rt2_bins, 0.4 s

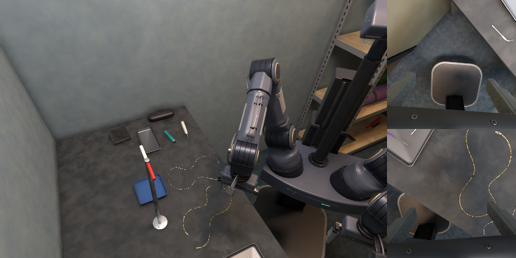R 408 -291 182, 0 0 -100, 0 -100 0, 110. L 439 79 181, 0 0 -100, 0 -100 0, 110. Base. Camera 903 -230 964, -66 -30 -69, -41 91 0

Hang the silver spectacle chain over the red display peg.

0 119 92 120 128 129 139 86 128 128 128 128 128 128 0 128 128 128
